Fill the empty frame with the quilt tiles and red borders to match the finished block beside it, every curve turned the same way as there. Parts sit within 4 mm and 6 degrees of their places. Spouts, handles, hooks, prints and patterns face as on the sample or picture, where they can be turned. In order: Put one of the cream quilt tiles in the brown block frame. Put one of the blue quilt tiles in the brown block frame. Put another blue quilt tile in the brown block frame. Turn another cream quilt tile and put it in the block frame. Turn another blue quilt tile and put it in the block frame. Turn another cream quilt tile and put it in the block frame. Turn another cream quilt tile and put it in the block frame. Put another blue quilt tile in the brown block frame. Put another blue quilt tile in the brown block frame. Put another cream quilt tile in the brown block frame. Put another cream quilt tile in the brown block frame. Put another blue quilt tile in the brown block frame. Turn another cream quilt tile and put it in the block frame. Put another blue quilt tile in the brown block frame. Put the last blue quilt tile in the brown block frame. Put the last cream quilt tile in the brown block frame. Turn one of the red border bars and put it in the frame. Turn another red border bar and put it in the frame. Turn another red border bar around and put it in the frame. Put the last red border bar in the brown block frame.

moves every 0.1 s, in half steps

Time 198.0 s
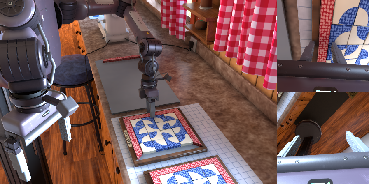C532 R452607358500600500456500410110e378524373 L509687503505598482526482405041e479588577

L498480509
L491464524
L484452547
L478450570502500501500
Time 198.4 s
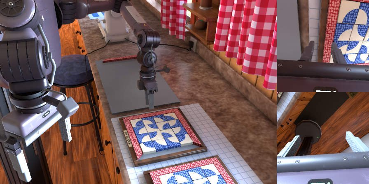C532 R452607358500600500456500410110e377524373 L507679510505598482526482405041e474584583

L473456589504500501500
L470468602504500501500
L470480605503500503500
L470486605503500503500
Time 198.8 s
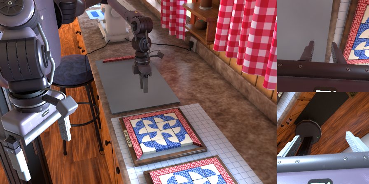C532 R452607358500600500456500410110e378524373 L501673532504599485527485405041e457578595

L470486605504500501500
L468484604504500501500
L467484605504500501500e418478520
L467484605504500501500e424482513
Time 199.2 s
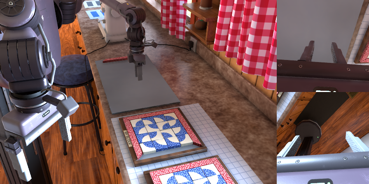C532 R452607358500600500456500410110e378524373 L495670556503599488527487404041e438571601

L470484605504500501500e431480508
L470486605504500501500
L470486605504500501500
L468484604504500501500
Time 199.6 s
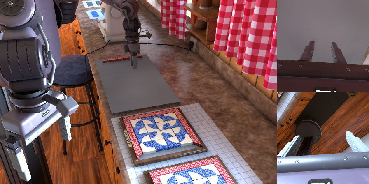C532 R452607358500600500456500410110e378524373 L489666579503600491527490404041e423566602

L468486604504500501500e460482495
L468488604504500501500e471484494
L468488604504500501500e478486495
L470488605504500501500e485488496
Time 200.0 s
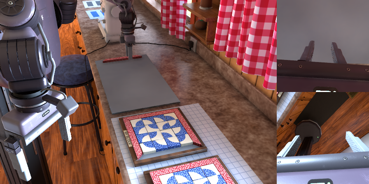C532 R452607358500600500456500410110e378524373 L482664603502600493527493404041e415562601

L470490605504500501500e493488496
L468492604504500501500e500488497
L468494604504500501500e508492499
L468498604504500501500
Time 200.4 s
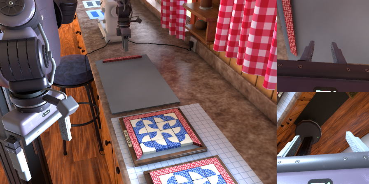C532 R452607358500600500456500410110e378524373 L476663626501600496526496404041e415559600

L470498602504500501500
L471498598504500501500
L474498588506500499500
L478498567
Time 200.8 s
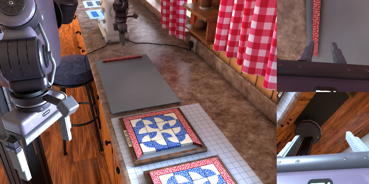C532 R452607358500600500456500410110e378524373 L471663647500600499527499404041e420559601

L484498544
L492498522503500500500
hold
hold
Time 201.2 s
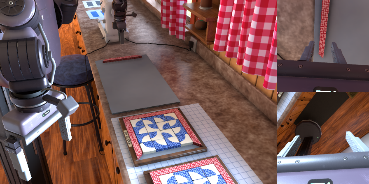C532 R452607358500600500456500410110e378524373 L469663651500600500526500404041e423560601

hold
hold
L497520500
L496546499e515530507
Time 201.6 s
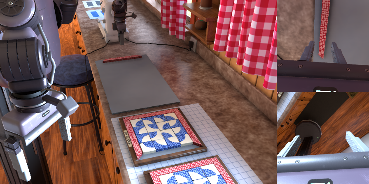C532 R452607358500600500456500410110e378524373 L469666651500600500527500404041e423561601

L498568499500500500500e519544508
L498582499
L497578497
L497564497
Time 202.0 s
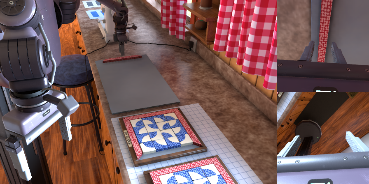C532 R452607359500600500456500410110e378524373 L469683651500600500526500404041e428570603

L496544499
L496526499
L496512499
hold
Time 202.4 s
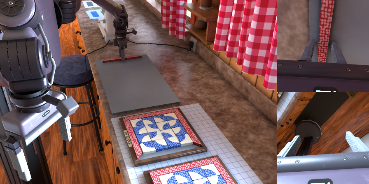C532 R452607358500600500456500410110e378524373 L469689651500600500527500404041e431573603

hold
hold
L498498499500500500477
hold
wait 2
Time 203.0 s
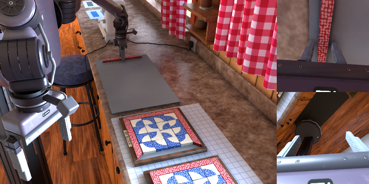C532 R452607358500600500456500410110e378524373 L469689651500600500527500404041e431573603

hold
hold
hold
hold
L497492497500500500494
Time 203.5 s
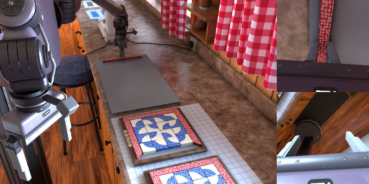C532 R452607358500600500456500410110e378524373 L469689651500600500527500404023e431573603

L497482497
L500472487
L506462471
L511460446502500501500
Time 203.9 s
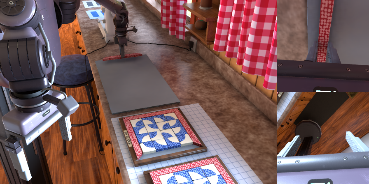C532 R452607358500600500456500410110e378524373 L470684648500600500526500404023e427569603

L517466423e460478498
L523476407503500500500e463488498
L526490397503500500500e476494498
L527498395503500503500e493498499
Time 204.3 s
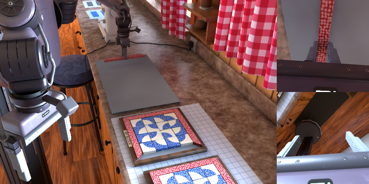C532 R452607358500600500456500410110e378524373 L475679629499600503527503404023e420566602

L529498394e504504501
L529500394503500500500e512508502
L527500392503500500500e519512503
L524498393503500500500
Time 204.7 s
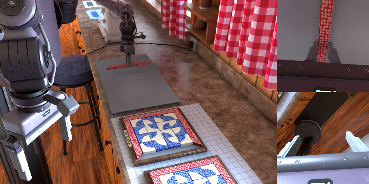C532 R452607358500600500456500410110e378524373 L482679605499600505527506404023e421567602

L527498392504500501500
L527498392
L527498392502500501500
L529498394502500501500
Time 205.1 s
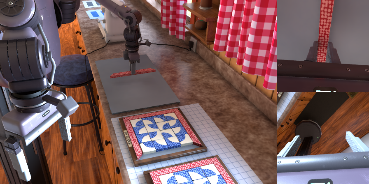C532 R452607358500600500456500410110e378524373 L488679582498600508527508404023e432570602

L526500394504500501500
L526498394
L526498394502500501500
L527498392503500503500
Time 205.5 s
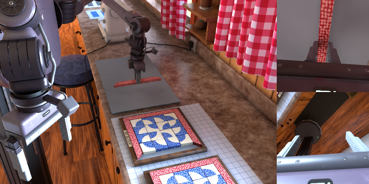C532 R452607358500600500456500410110e378524373 L495679558497599510527511404023e451576598

L527498392504500501500
L529498394503500500500
L527498395503500500500
L527498392503500500500e592518420
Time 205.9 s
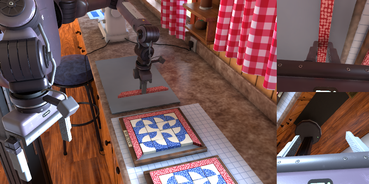C532 R452607358500600500456500410110e378524373 L501679534496599513526514404023e472582585

L524498393504500501500e591504406
L526496394e584488396
L527500392502500501500e575478388
L527498395503500500500e566470380
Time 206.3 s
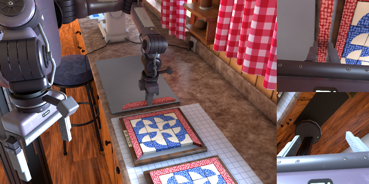C532 R452607358500600500456500410110e378524373 L507679511495599516526516405023e490581563

L526498394503500500500e552466374
Re507496501 L526498394503500500500e537468367
L526498394503500500500e524474364
L527498395503500500500e510490366
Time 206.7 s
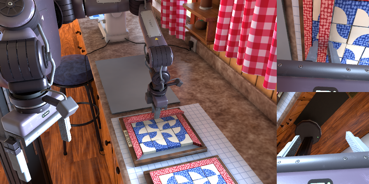C532 R452607358500600500456500410110e377524373 L514679487495598519527519406023e498574535

L529496394502500501500e500502372
L526500397503502503500
L526502397503502500500
L525504401503500500500
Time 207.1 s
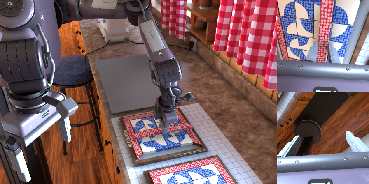C532 R452607358500600500456500410110e377524373 L520679463494597522526522406023e496576508

L522506414
L517508436501500498500e443538387
L512508461501500498500e446534411
L507506480
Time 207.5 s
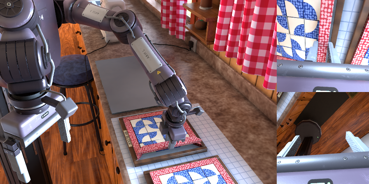C532 R452607357500600500456500410110e377524373 L524681447493597523526524407023e485583485

L501506496
L499504504
L496504507
hold
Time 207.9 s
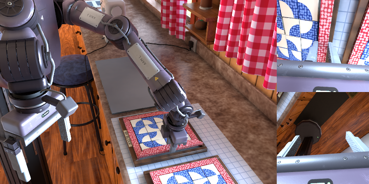C532 R452607358500600500456500410110e377524373 L525682446494597523526524406023e482586482

hold
hold
hold
hold
hold
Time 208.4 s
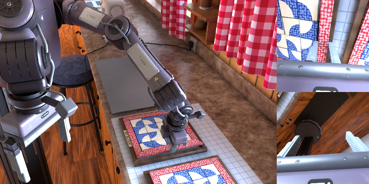C532 R452607358500600500456500410110e377524373 L525683446494597523526524406023e482586482

L495500512
L493504515
L494508513
L495512509
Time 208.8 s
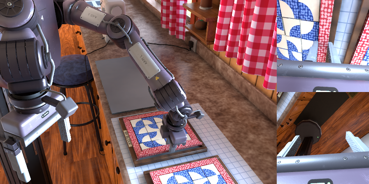C532 R452607358500600500456500410110e377524373 L525684447494597523526524406023e484586483

L495510509
L494506508
L494506508
L495506509
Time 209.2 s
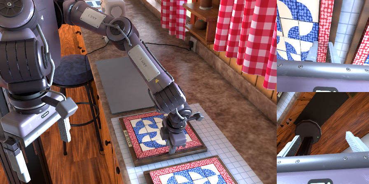C532 R452607358500600500456500410110e377524373 L525686447494597523526524406023e483587483

L496504507
L495504506
L495502506
hold
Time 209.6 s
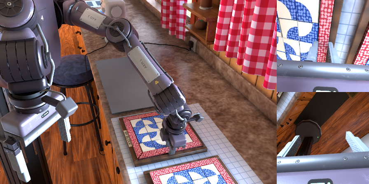C532 R452607358500600500456500410110e377524373 L525687448494597523526524406023e483588483

hold
L495500506500500500540
L495500506500500500540
L495500506500500500540
L495500506500500500540
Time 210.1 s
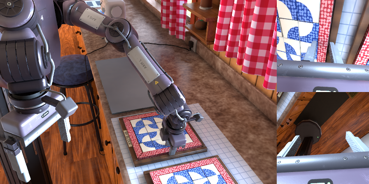C532 R452607358500600500456500410110e377524373 L525687448493597524526525407037e483588483

hold
hold
hold
hold
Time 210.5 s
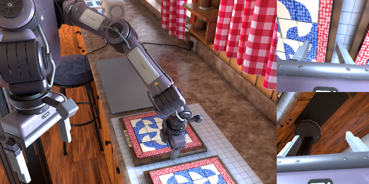C532 R452607357500600500456500410110e378524373 L525688447494597523526524407065e482589482

L495484509
L496466515
L499442520496500499500
L503418528494500498500
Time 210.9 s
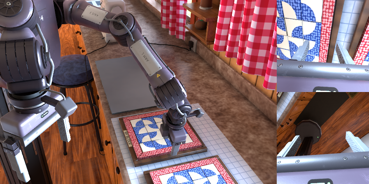C532 R452607358500600500456500410110e377524373 L525681449494597522526523406065e487582488

L509404539493500499500
L510404547491500498500e528422573
L512412551490500497500e518422575
L511422553488500498500
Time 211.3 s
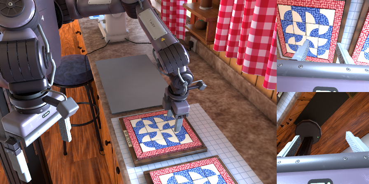C532 R452607358500600500456500410110e377524373 L528661458497599516526516405065e495564507

L512432554490500500500
L515438554491500498500
L515446551490500497500
L513458553488500498500
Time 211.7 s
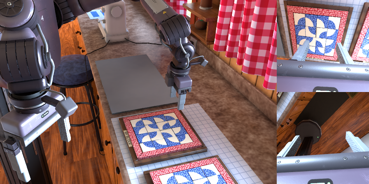C532 R452607358500600500456500410110e377524373 L531647469498600508527508404065e495555525

L513472550490500500500
L513486544491500498500
L507494535494500498500
L505498522
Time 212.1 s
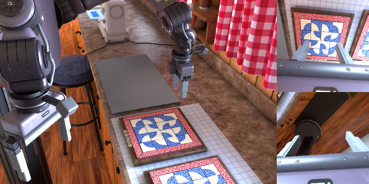C532 R452607358500600500456500410110e377524373 L534643478500600501527501404065e494554538

L503500513498500499500
hold
hold
hold
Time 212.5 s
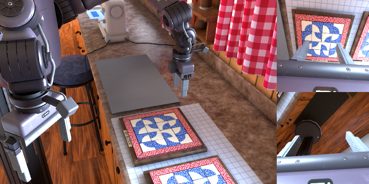C532 R452607358500600500456500410110e377524373 L535643480500600500527500404065e494554539

hold
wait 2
L496498505
hold
hold
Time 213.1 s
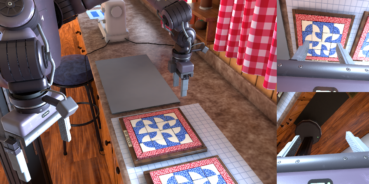C532 R452607358500600500456500410110e377524373 L535643480500600500527500404065e494554540

hold
hold
hold
hold
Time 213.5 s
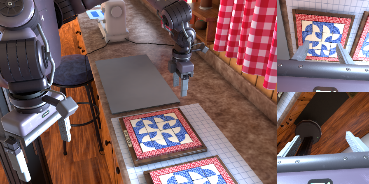C532 R452607358500600500456500410110e377524373 L535643480500600500527500404065e494554540

hold
hold
hold
hold
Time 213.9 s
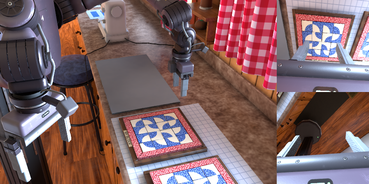C532 R452607358500600500456500410110e377524373 L535643480500600500527500404065e494554540

done
